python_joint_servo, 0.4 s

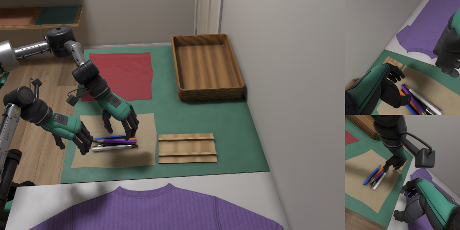R joints 116 55 -67 132 75 -99 72, 476 -127 125, 0 -1 -100, 100 1 -1, 50, tips 15 13 124, 21 78 126, 4 78 125, -12 79 122, -27 81 110. L joints 115 25 -79 95 71 -75 45, 599 -41 84, -2 -1 -100, -89 46 1, 47, tips 15 -16 124, 21 -78 125, 4 -78 125, -12 -79 122, -27 -81 110. Torso joints 90. Base. Camera 734 -894 937, 3 74 -68, 100 -5 0
right.servo_j([2.025, 0.952, -1.173, 2.303, 1.302, -1.728, 1.255])
right.gripper.move(0.050)
right.move_thumb(0.015, 0.013, 0.124)
right.move_index(0.021, 0.078, 0.126)
right.move_middle(0.004, 0.078, 0.125)
right.move_ring(-0.012, 0.079, 0.122)
right.move_little(-0.027, 0.081, 0.110)
left.servo_j([2.009, 0.428, -1.387, 1.657, 1.231, -1.310, 0.787])
left.gripper.move(0.047)
left.move_thumb(0.015, -0.016, 0.124)
left.move_index(0.021, -0.078, 0.125)
left.move_middle(0.004, -0.078, 0.125)
left.move_ring(-0.012, -0.079, 0.122)
left.move_little(-0.027, -0.081, 0.110)
torso.move(0.090)
base.move(0.000, 0.000, 0.000)

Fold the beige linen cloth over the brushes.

right.servo_j([1.950, 0.900, -1.249, 2.338, 1.175, -1.693, 1.339])
right.gripper.move(0.043)
right.move_thumb(0.015, 0.020, 0.123)
right.move_index(0.021, 0.073, 0.125)
right.move_middle(0.004, 0.075, 0.124)
right.move_ring(-0.012, 0.077, 0.122)
right.move_little(-0.027, 0.078, 0.109)
left.servo_j([2.028, 0.218, -1.448, 1.421, 1.102, -1.397, 1.053])
left.gripper.move(0.045)
left.move_thumb(0.015, -0.017, 0.124)
left.move_index(0.021, -0.076, 0.125)
left.move_ring(-0.012, -0.077, 0.122)
left.move_little(-0.027, -0.079, 0.109)
